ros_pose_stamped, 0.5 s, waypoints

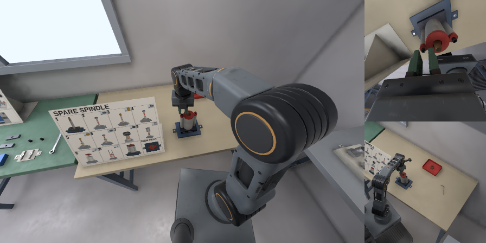R 407 205 183, 0 0 -100, 8 -100 0, 17. Base. Head 5 54. Camera 13 173 633, 58 5 -81, 9 -100 0
pose: {position: {x: 0.4068, y: 0.2051, z: 0.1826}, orientation: {x: 0.999, y: 0.040, z: 0.000, w: 0.001}}
gripper: {position: 0.0169}
base: {forward: 0.0000, left: 0.0000, turn_left: 0.000}
head: {pan: 0.090, tilt: 0.946}

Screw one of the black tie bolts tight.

pose: {position: {x: 0.4042, y: 0.2109, z: 0.1606}, orientation: {x: 0.986, y: 0.166, z: -0.001, w: 0.003}}
base: {forward: 0.0001, left: 0.0000, turn_left: 0.000}
